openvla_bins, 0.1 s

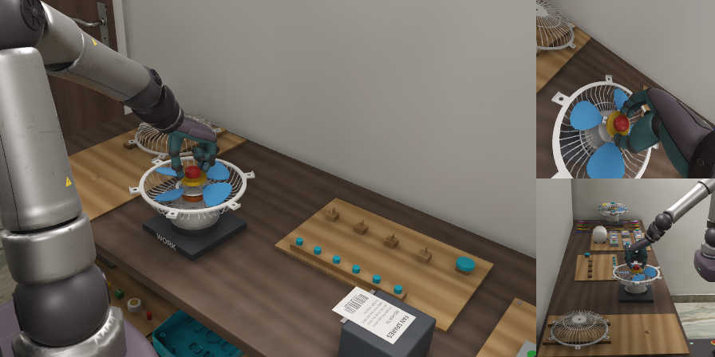R -155 -21 1175, -3 86 51, 74 -32 59, 39, tips 15 20 125, 24 73 126, 6 74 125, -10 40 66, -22 39 60. Base. Camera 751, 3 -86 -52

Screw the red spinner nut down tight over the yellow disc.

128 128 127 128 112 118 103 128 128 128 128 128 128 128 128 128 128 128 128 128 128 128 128 128 128
